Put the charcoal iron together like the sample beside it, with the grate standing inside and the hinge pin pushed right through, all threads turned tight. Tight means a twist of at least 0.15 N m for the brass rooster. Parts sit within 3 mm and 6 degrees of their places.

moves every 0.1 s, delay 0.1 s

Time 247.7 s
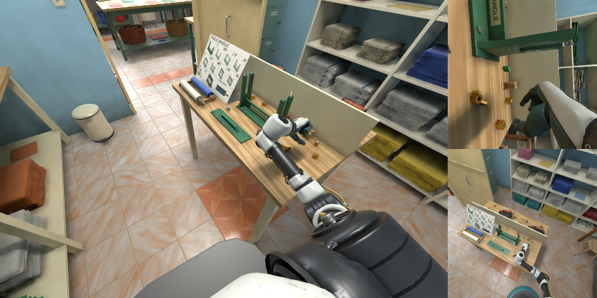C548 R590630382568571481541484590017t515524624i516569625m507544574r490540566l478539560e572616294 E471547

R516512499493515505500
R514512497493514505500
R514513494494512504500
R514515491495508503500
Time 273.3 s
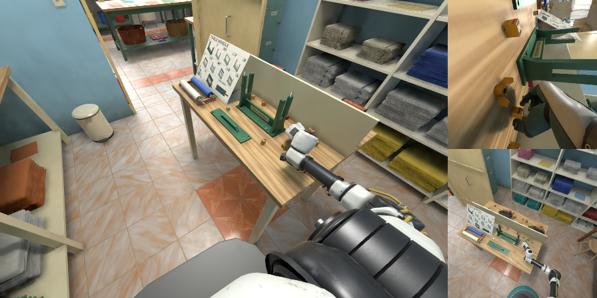C548 R592645397565569533456498590017t515524625i515569625m506543574r490540566l479539559e596601284 E471547

R484478490500502500500t500490500i500510500
R483471486500505500500
R485462482500509500500
R488455477500514500500
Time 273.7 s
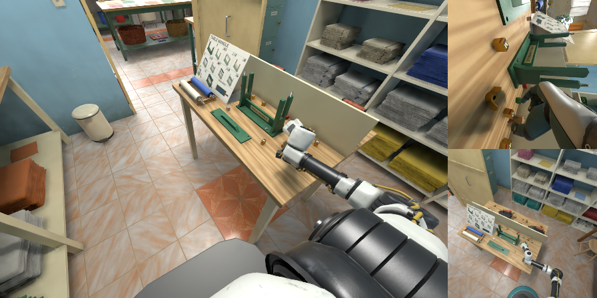C548 R586636393566569531460497592031t515515625i515579625m506543574r490540566l479539559e599597285 E471547

R489451475500517500500
R490449474500518500500
R490449474500518500500
R491450475499518499500e504463518
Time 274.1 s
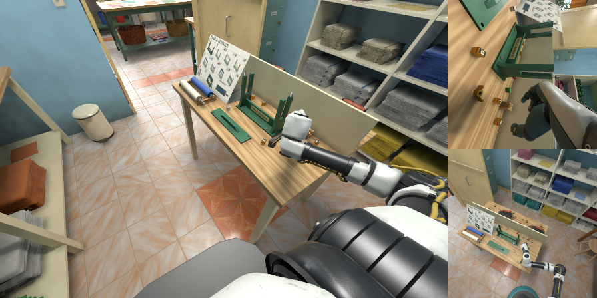C548 R583617383571569516481497598032t515514625i515579625m506543574r490540566l479539559e606583290 E471547

R492456477499516500500e502463518
R493461480499514500500e501458517
R494469485500511500500
R496478489500508499500
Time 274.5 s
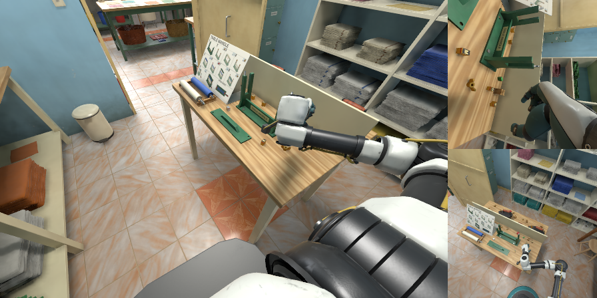C548 R580601374572569501502497600032t515514625i515579625m506543574r490540566l479539559e607567297 E471547

R498487494
hold
hold
hold
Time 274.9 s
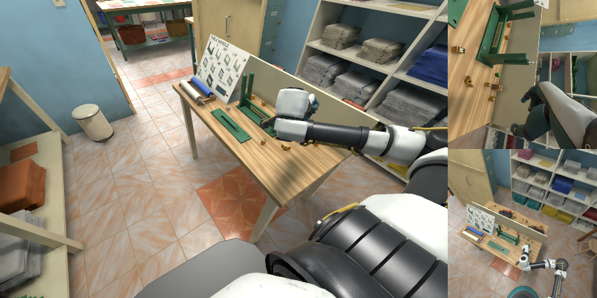C548 R579597371573568497507497600032t515514625i515579625m506543574r490540566l479539559e607560299 E471547

hold
hold
R497499501
hold
hold
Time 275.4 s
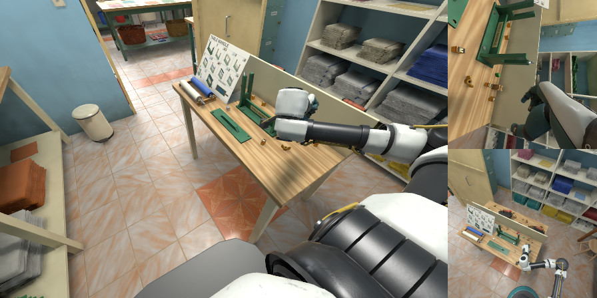C548 R579597372573568497507497600032t515514625i515579625m506543574r490540566l479539559e607559300 E471547

hold
hold
hold
hold
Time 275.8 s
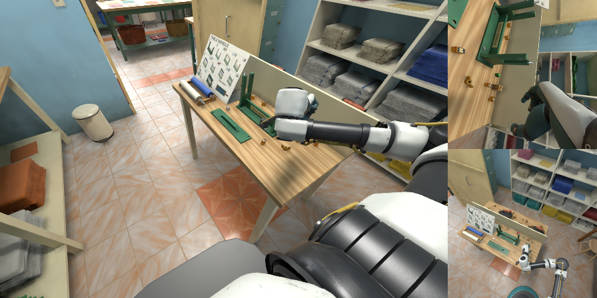C548 R579597372573568497507497600032t515514625i515579625m506543574r490540566l479539559e607557300 E471547

hold
hold
hold
hold
